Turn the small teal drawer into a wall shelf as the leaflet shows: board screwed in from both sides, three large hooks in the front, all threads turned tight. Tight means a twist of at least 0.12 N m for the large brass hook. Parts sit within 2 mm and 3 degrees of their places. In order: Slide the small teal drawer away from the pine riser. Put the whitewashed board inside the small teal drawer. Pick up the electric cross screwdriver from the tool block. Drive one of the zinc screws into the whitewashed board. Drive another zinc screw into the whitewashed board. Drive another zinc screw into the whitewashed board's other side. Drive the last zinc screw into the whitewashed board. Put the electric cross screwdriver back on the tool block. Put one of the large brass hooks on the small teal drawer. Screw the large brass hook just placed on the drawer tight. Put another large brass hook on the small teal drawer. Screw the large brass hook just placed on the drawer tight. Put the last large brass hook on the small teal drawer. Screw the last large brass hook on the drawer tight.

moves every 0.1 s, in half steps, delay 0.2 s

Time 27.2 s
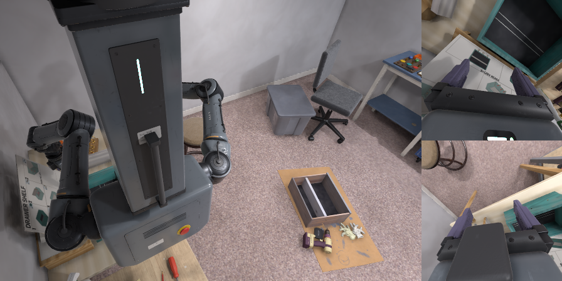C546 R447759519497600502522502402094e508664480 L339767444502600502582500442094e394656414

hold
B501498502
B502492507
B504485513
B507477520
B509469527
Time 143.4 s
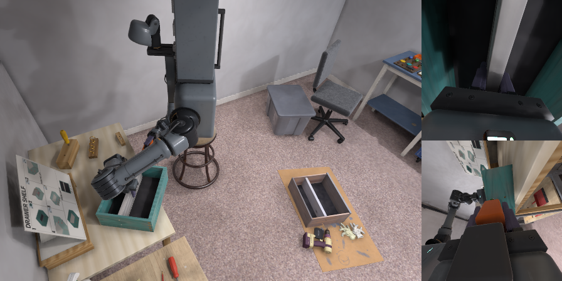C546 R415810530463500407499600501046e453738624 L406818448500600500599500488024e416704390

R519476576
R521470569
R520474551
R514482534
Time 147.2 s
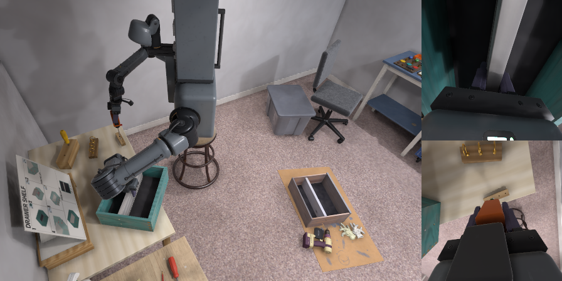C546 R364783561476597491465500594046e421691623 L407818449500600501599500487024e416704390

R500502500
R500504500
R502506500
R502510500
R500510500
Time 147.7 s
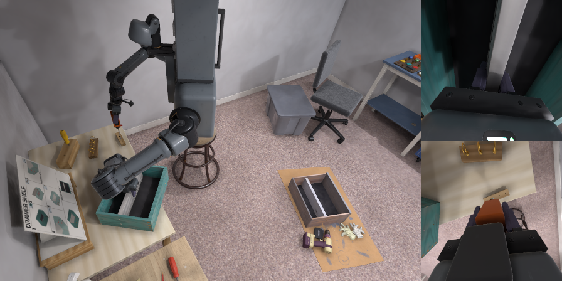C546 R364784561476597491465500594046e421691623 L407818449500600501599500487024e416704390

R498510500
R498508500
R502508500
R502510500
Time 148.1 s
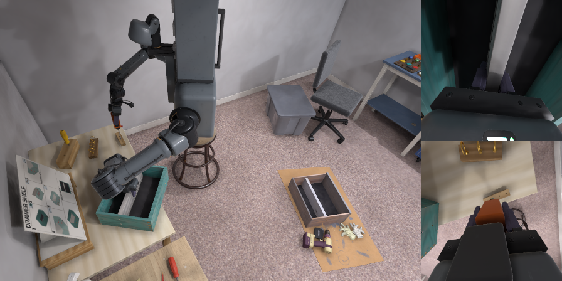C546 R364786561476597491465500594046e421692623 L407818449500600501599500487024e416704390

R502510502502500498500
R504504501
R504496499
R502484500
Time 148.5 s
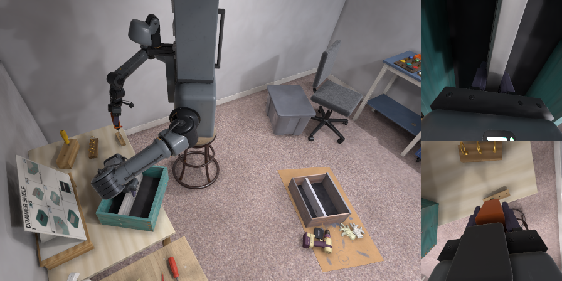C546 R363786561476597491465500594046e421693623 L407818449500600501599500487024e416704390

R500460500
R502442500496502501500
R515442501486504503500
R533456503477508505500
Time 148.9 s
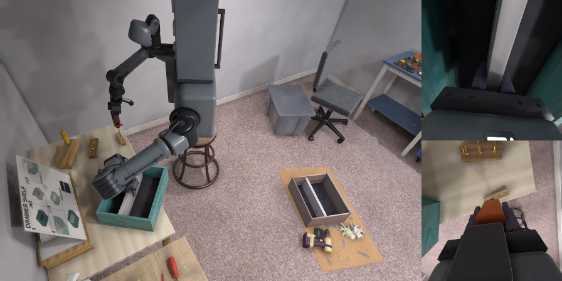C546 R364779561477597491465501594046e422690624 L407818449500600501599500487024e416704390

R556486504462514506500e598506572
R574514502448518507500e632520579
R584536500438520508500e646526568
R584550498433520505500
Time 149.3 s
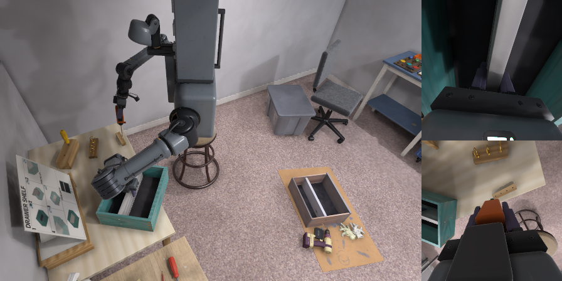C546 R374775562471591472473521594046e435690634 L407818449500600501599500487024e416704390

R581562494433518501500
R580570490434516498500
R577580485434514496500
R573588478433512494500
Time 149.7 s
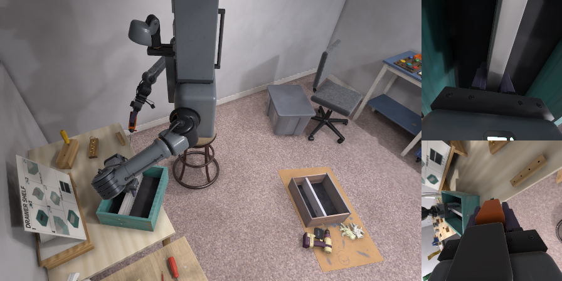C546 R392787560463567436485564576046e462695646 L407818449500600501599500487024e416704390

R567592469435506492500
R563592461439502491500
R557588451443500490500
R551580442449498491500
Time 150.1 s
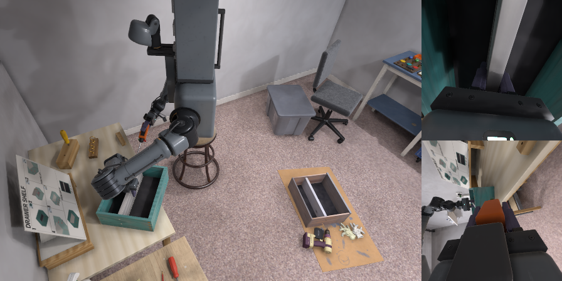C546 R409809554461526412494595531046e457718638 L407818449500600501599500487024e416704390

R536560441461496492500
R519536447478498495500
R504516462491500498500
R499504476e494516481
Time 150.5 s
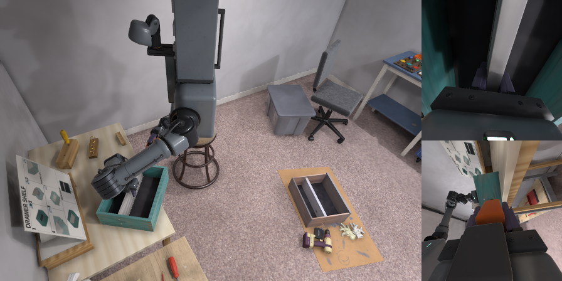C546 R417821543463502407499600503046e460742624 L407818449500600501599500487024e416704390

R497500488
hold
hold
R498498498
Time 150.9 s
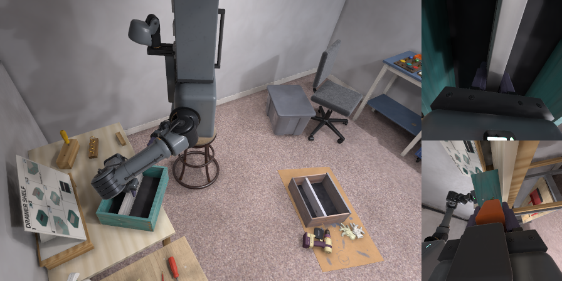C546 R417823538463501407500600501046e460746619 L407818449500600501599500487024e416704390

R498498498
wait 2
R500498498498500500500
hold
R497498495
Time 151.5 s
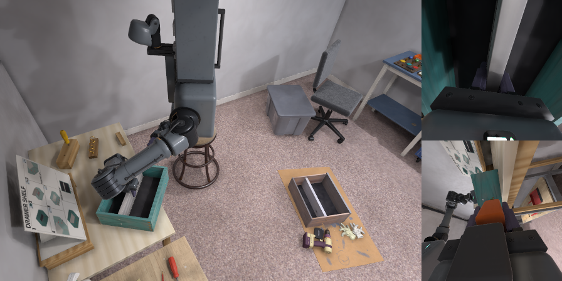C546 R417823538463501407500600501046e460746619 L407818449500600501599500487024e416704390

R497498495
R497498495
R499498496
hold
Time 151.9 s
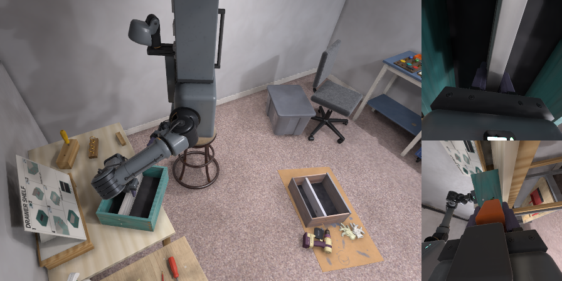C546 R417823537463500407500600500046e460747618 L407818449500600501599500487024e416704390

hold
hold
R498498498498502502500
R500498498
hold
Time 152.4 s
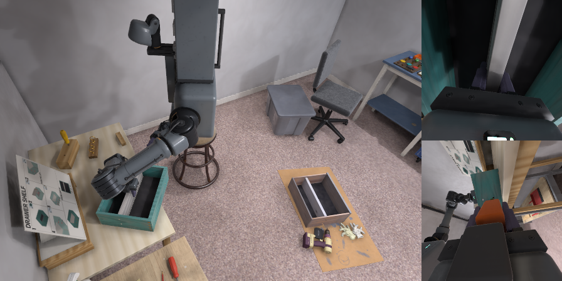C546 R417823537463500407500600500046e460747618 L407818449500600501599500487024e416704390

R498498498
R497498497
hold
R499498494
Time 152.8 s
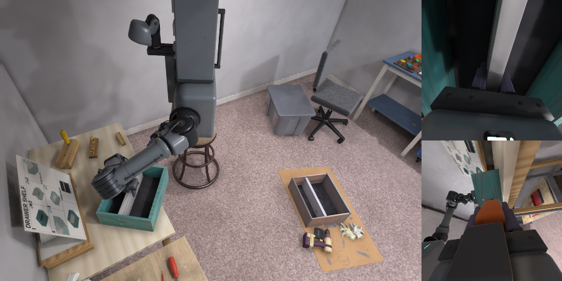C546 R417823537462500407499600500046e460747618 L407818449500600501599500487024e416704390

R499498494
R497498495
R497498495
R499498494
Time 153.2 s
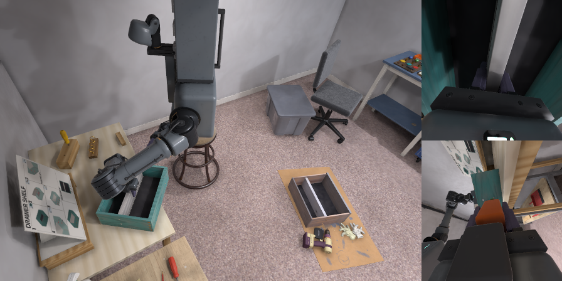C546 R417823536462499407499600500046e460748617 L407818449500600501599500487024e416704390

R499500496
hold
hold
hold
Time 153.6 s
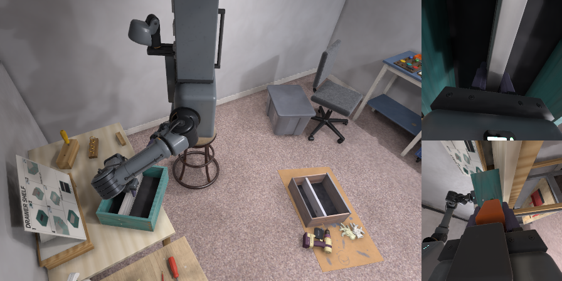C546 R416823535462499407499600500046e460748617 L407818449500600501599500487024e416704390

R497498497
R499498494
R498498490
R497498488
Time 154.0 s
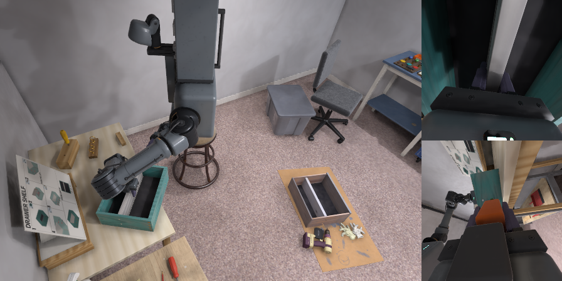C546 R416823534462499407499600500046e460748617 L407818449500600501599500487024e416704390

R497498486
R497498486
R496498482
R497498478
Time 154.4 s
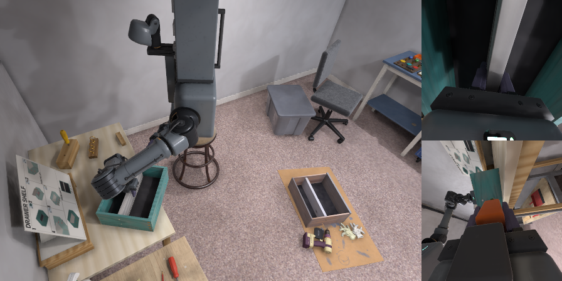C546 R416823533463500407499600500046e459748616 L407818449500600501599500487024e416704390

R497496476
R496496474
R496496474
R496496474
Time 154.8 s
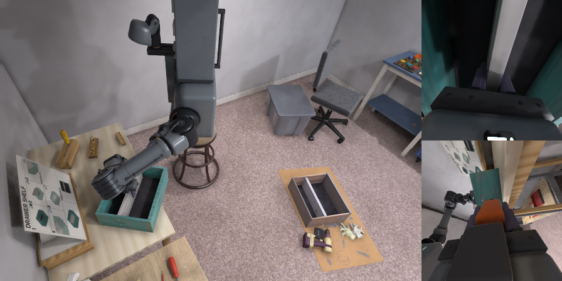C546 R416823531462500407498600500046e459748616 L406818448500600500599500487024e417704389

hold
R494496475
hold
hold
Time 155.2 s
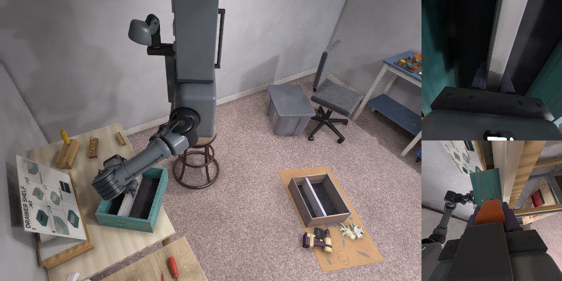C546 R416823531462500407498600500046e459749616 L406818447500600501599500487024e417704389

hold
R497496476
hold
hold
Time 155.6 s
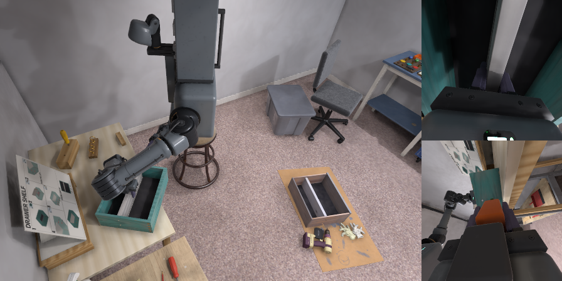C546 R416823530463499407498600500046e459749615 L406818447500600501599500487024e417704389

hold
R495496477
hold
hold
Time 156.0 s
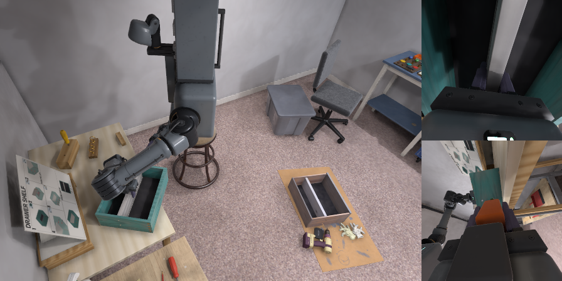C546 R416823530463499407498600500046e459749615 L406818447500600501599500487024e417704389

hold
hold
R495496479
hold
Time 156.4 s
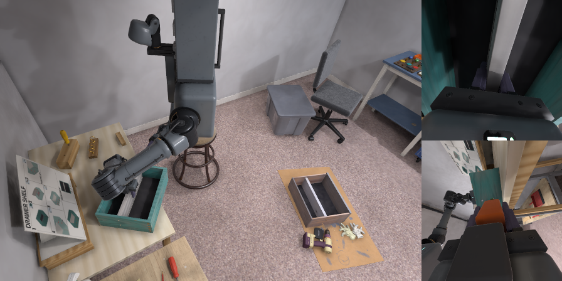C546 R416823530463499407498600500046e459749615 L406818447500600501599500487024e417704389

R497498478
hold
R495496479
R495496479
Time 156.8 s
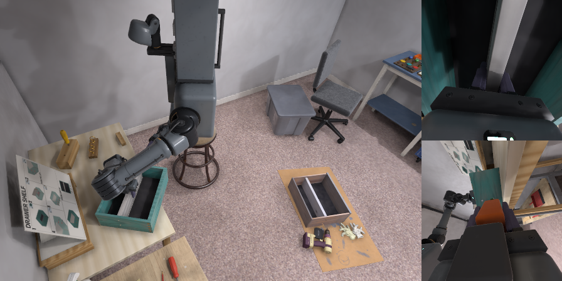C546 R416823529463499407498600500046e459749615 L406818447500600501599500487024e417704389

hold
hold
R495496479
hold
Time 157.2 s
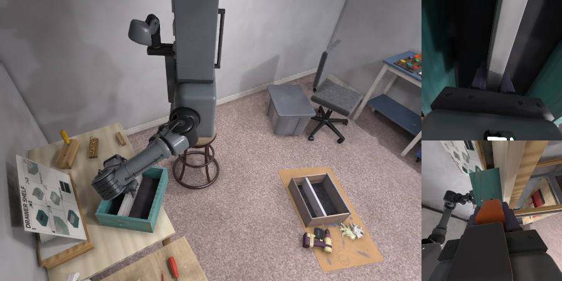C546 R416823529463499407498600500046e459749615 L406818447500600501599500487024e417704389

R495496479
hold
R497496476
hold
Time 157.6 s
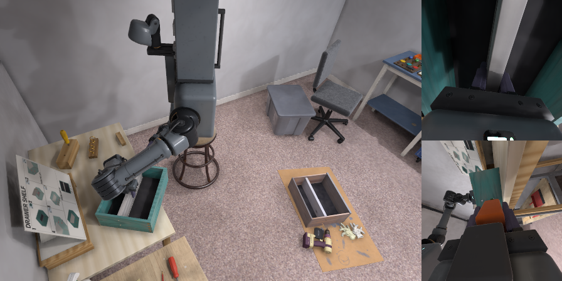C546 R415823529463499407498600500046e458749615 L406818447500600501599500487024e417704389

hold
hold
R495498477
hold
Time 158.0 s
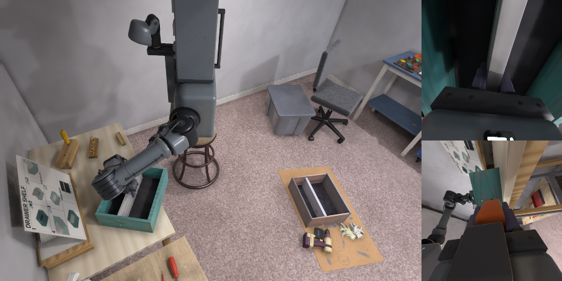C546 R416823529463499407498600500046e458749615 L406818447500600501599500487024e417704389

hold
R495496477
hold
hold
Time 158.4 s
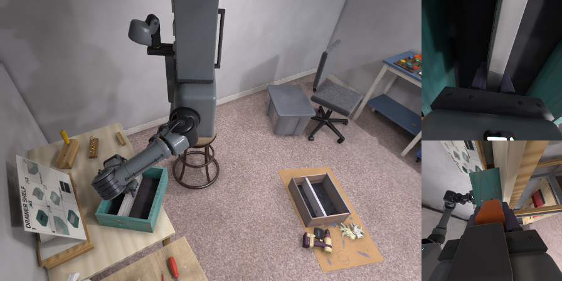C546 R415823529463499407498600500046e458749615 L406818447500600500599500487024e417704389

hold
hold
hold
R497496476
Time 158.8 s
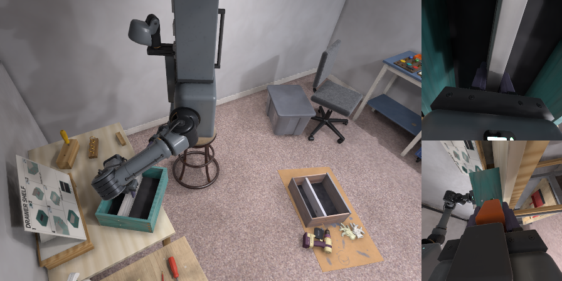C546 R415823528463499407498600500046e458749615 L406818447500600500599500487024e417704389

hold
hold
R495496477
hold
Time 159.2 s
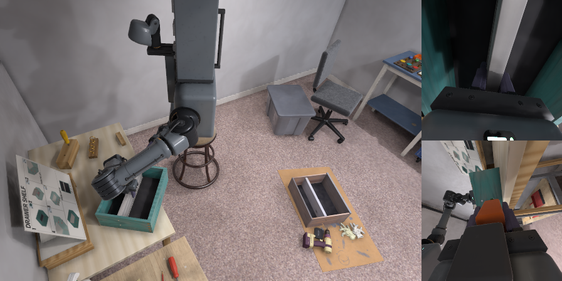C546 R415823528463499407497600500046e458749615 L406818447500600500599500487024e417704389

hold
R495496477
hold
hold
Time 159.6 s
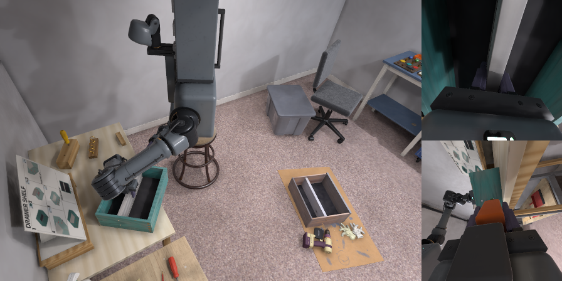C546 R415823528463499407498600500046e458749615 L406818447500600500599500487024e417704389

R494496475
hold
hold
R496496474
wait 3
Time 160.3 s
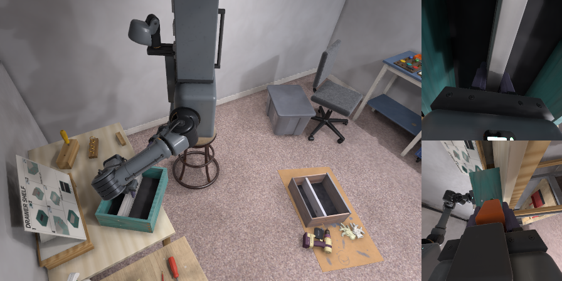C546 R415823528463499407497600500046e458749614 L406818447500600500599500487024e417703389

R494496473
hold
hold
hold
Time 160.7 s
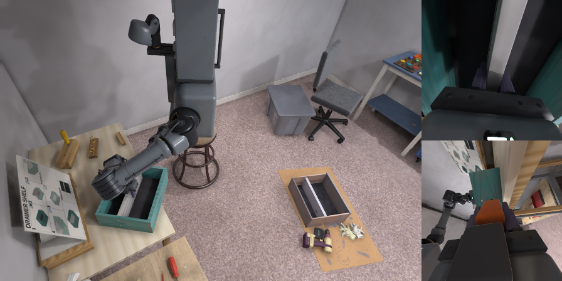C546 R415823528463499407497600500046e458749614 L406818447500600500599500487024e417703389

R495496479
R497496486
R500496500
R502496516
R502494536e503490514
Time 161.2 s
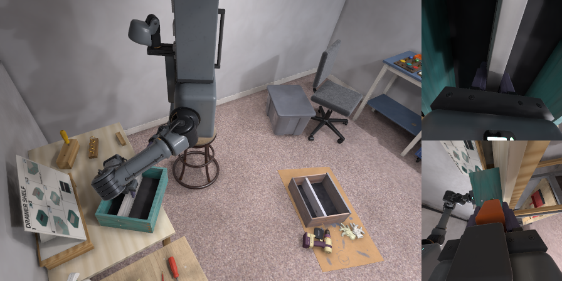C546 R415823528463500407498600500046e458749615 L406818447500600500599500488024e417704389

R504486554e505482523
R505466558502500500500 L501494504
R499444551506502499500 L500490502
R475426544515504501500 L500486500
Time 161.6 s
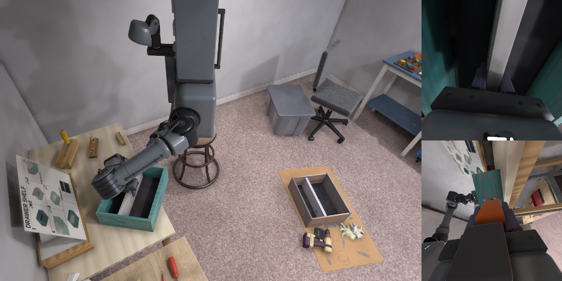C546 R416821537462500407499600500046e459747618 L407818449500600501599500487024e416704390

R455416537524504499500 L496482499500498498500
R431418532536506498500 L489478496500492498500
R416424529547506498500 L482478494500486498500
R409428524549506497500 L473480490500480498500
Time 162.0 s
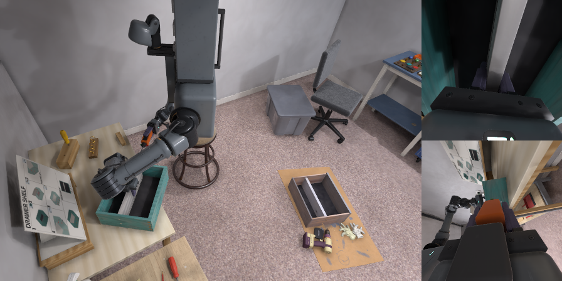C546 R407802547458519411501598521046e457719638 L406817449500600501599500490024e416703389

R406430519548504495500 L465484489500474498500
R400434512550504495500e488442509 L460488486500468498500
R397438508550502495500e462458496 L455490483500464498500
R396442503550500493500e434470482 L451490484502462498500
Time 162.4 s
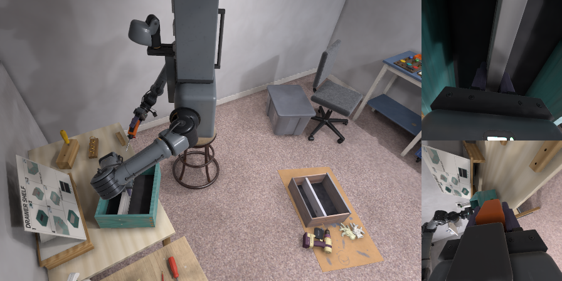C546 R389789551457549425505585552046e459703643 L400815447500600500600500507024e417702389

R391446500550500493500e406476464 L453490484502464498500
R386450495550500493500e381472442 L458492487500468500500
R385456491549500491500e365462419 L465496489500474500500
R382462485549498489500e360458394 L476498493502482498500
